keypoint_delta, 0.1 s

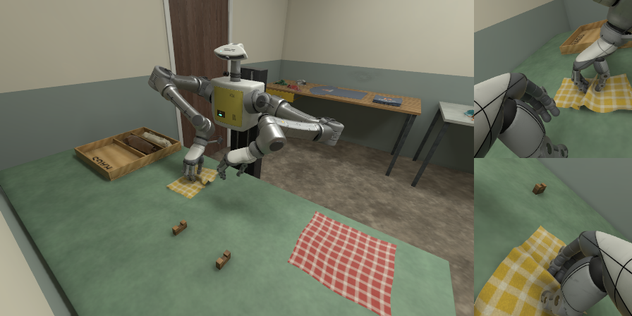R -175 575 825, -1 100 -3, -47 -3 -88, 21, tips 16 36 132, 24 72 135, 6 75 135, -11 73 132. L -8 477 715, -16 96 24, 98 13 15, 43, tips 14 -21 134, 25 -80 136, 6 -80 135, -11 -81 131. Base. Camera 1410, 1 50 87, 100 -3 0

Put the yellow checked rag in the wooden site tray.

R500503500491499484508500515t500511497i499493498m500496499r500497500 L500500499504501502495500500t500501501i500500500m500499500r500500500 B500500500
